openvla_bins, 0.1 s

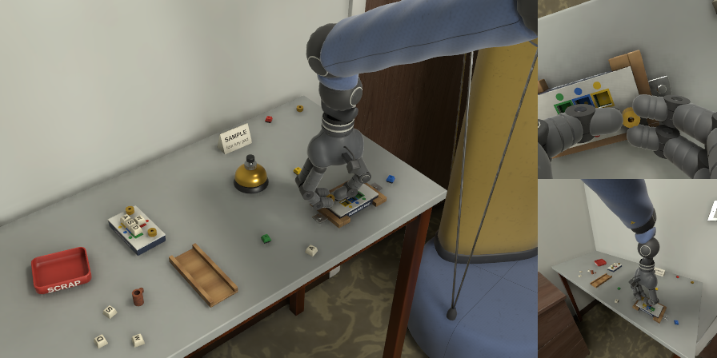R 128 42 1352, 0 77 64, -95 19 -23, 6, tips 0 -16 159, 15 14 160, -15 11 161. Camera 919, 0 -77 -64

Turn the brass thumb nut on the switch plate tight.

128 128 127 128 156 151 3 128 129 127 128 127 127 128 126 127
